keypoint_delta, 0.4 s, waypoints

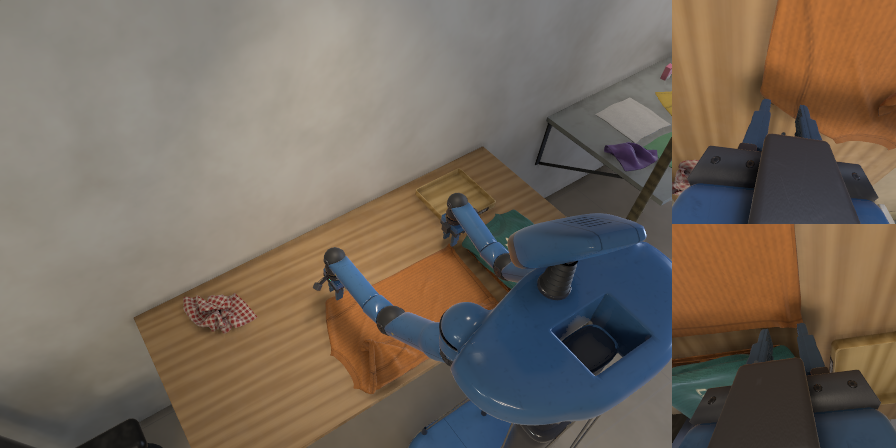R 406 1834 1438, 0 100 0, -54 0 84, 35. L -58 1834 1192, -1 100 1, 53 1 -85, 35. Base. Camera 2741, -2 77 64, 100 3 0

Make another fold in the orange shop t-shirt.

R496499506499501501499501501 L497499510503500493499502501
